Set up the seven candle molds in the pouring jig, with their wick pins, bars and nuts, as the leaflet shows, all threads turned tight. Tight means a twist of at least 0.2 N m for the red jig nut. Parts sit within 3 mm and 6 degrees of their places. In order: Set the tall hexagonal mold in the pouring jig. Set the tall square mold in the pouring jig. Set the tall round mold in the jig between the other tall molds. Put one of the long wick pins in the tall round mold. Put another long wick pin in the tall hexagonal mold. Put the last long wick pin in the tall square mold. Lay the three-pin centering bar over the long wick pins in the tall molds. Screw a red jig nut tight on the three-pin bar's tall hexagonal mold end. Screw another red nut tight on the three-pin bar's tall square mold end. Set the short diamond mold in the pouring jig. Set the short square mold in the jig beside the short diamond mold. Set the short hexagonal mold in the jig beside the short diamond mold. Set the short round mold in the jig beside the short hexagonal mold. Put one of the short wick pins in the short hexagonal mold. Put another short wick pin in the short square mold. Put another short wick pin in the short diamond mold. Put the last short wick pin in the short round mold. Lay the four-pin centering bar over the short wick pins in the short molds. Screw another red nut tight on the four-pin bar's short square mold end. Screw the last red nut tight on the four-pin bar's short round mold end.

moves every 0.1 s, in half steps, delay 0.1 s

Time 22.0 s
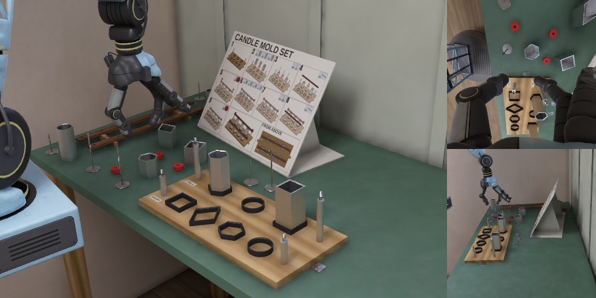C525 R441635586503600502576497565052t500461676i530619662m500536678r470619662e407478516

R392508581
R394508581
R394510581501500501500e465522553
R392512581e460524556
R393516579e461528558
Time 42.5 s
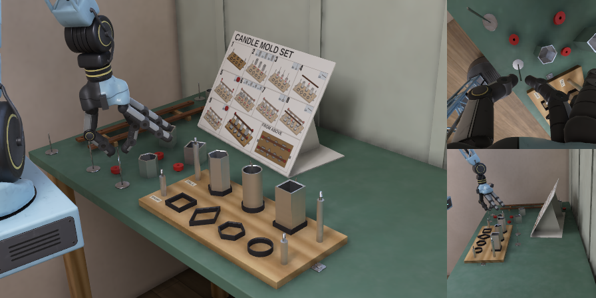C525 R428648584510599502598490515013t500481676i530625657m500517678r470622659e392481528

R500500500
Rt500503500m500496500r500503497
Rt500505500m500494500
hold
Rt500505500m500494500r500503497
Rt500505500m500494500
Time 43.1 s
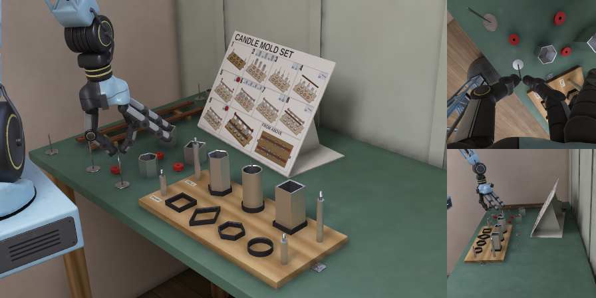C525 R428648584510599502598490515004t500485676i530625657m500512678r470622660e392481528

Rt500505500
Rt500502499i500499501m500495498r500503497
Rt500503498i500496504m500493496r500499501
Ri500493506r500497503
Ri500492506m500494497r500496503
Ri500494505r500496503
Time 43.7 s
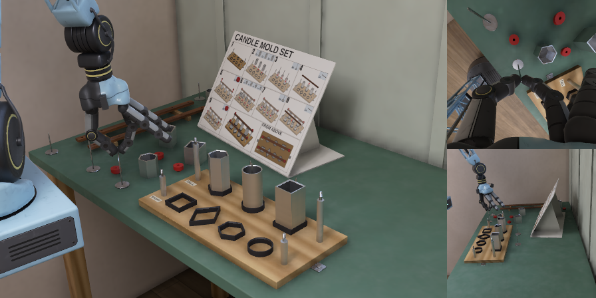C525 R428648584510599502598490515000t500487676i530621660m500509678r470619662e392481528

Ri500493505r500496503
Ri500494505r500495503
R504488499i500497502
R510468496i500498501m500495498r500496503
R530446490i500500499r500494503
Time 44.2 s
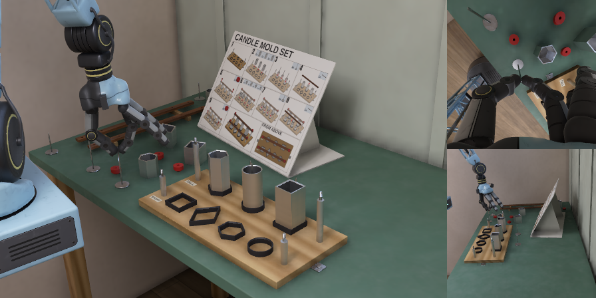C525 R428648584510599502598490515000t500487676i530612668m500509678r470611667e392481528

R558432480i500498501r500495503
R584428471i500496503
R597426467
R597426467
R597426467i500500499r500499501
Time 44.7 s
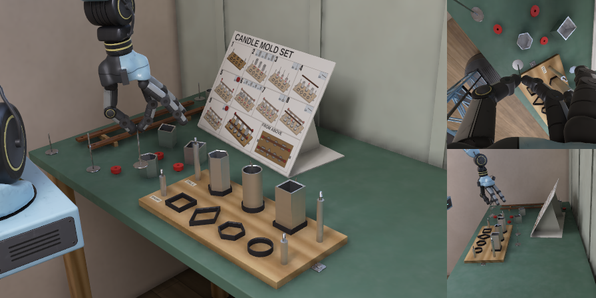C525 R444631578510600503598490515000t500487676i530608670m500509678r470606670e397475511

R599428467
R602432467i500500499
R605448465i500498501
R609474463
R602496467
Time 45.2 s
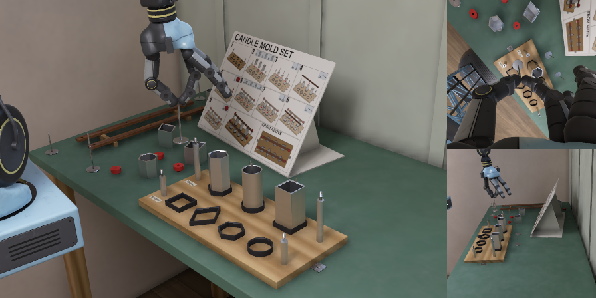C525 R470613570509600502598490515000t500487676i530607670m500509678r470605671e401473501

R580508476
R548506484
R520502492500500497500
hold
hold
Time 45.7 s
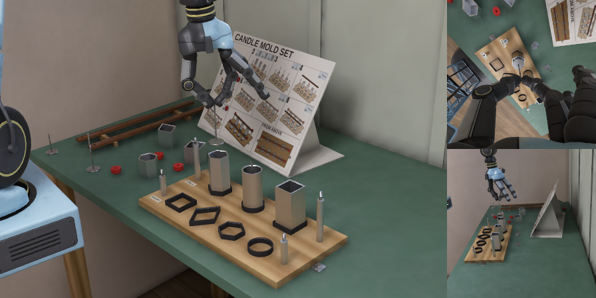C525 R488613564509600502598490515000t500487676i530605671m500509678r470605671e407475507

R500500500
R503508500
R503524500
R503534500
R503534500e507508530
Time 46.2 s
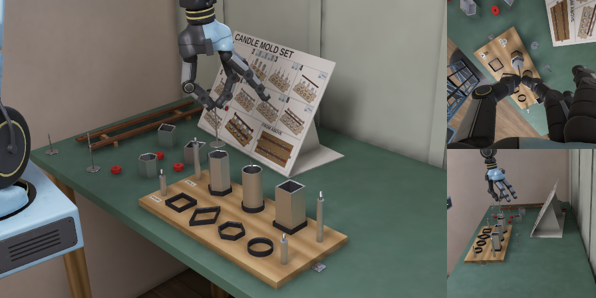C525 R488615564510599502598490515000t500487676i530605671m500509678r470605671e407476508

R503534500
R500544500
R500562500
R500580500
R500582500
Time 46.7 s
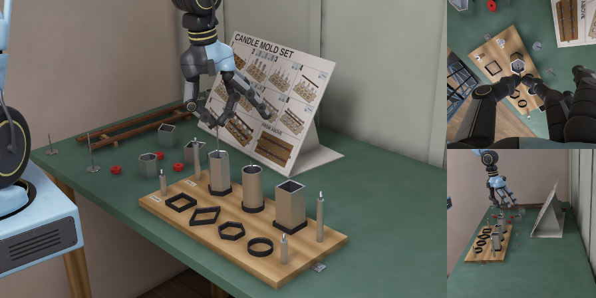C525 R489627564510600502598490516000t500487676i530605671m500509678r470605671e411479517

R500568500
R500544497
R499520499
hold
hold
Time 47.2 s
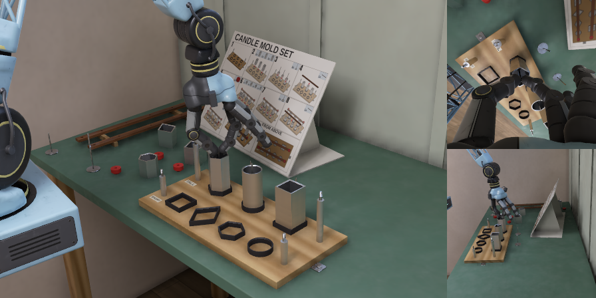C525 R489642564510599502598490515000t500487676i530605671m500509678r470605671e417484527

hold
Rt500502499m500497499
Rt500501500m500499500
Rt500499500m500501500
hold
Rt500498500m500501500
